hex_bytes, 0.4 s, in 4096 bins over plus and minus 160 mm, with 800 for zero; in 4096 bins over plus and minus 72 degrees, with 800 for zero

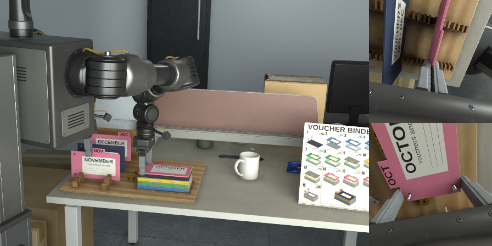R -127 655 1751, 0 100 0, -15 0 -99, 104. L -341 613 1762, 10 99 -2, -15 0 -99, 3. Base. Camera 1489, 1 27 96, 100 -3 0

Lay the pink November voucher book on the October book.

7F980888B80080080000084880449D800800800FF5800800800
